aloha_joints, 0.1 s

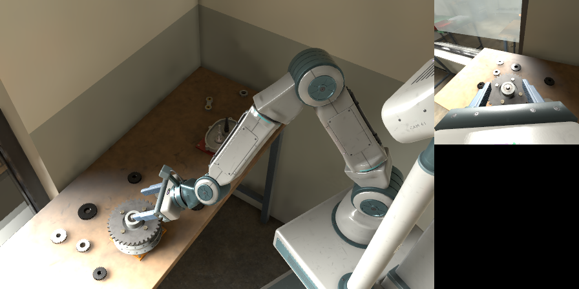R joints -37 28 31 122 38 -34 142, 376 510 182, 55 64 -54, 76 -65 1, 68. Torso joints 520. Camera -252 662 1150, 55 -34 -76, -52 -85 0
[-0.639, 0.495, 0.534, 2.138, 0.665, -0.585, 2.478, 0.62, 0.520]

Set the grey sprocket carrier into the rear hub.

[-0.622, 0.434, 0.557, 2.212, 0.668, -0.595, 2.507, 0.62, 0.520]
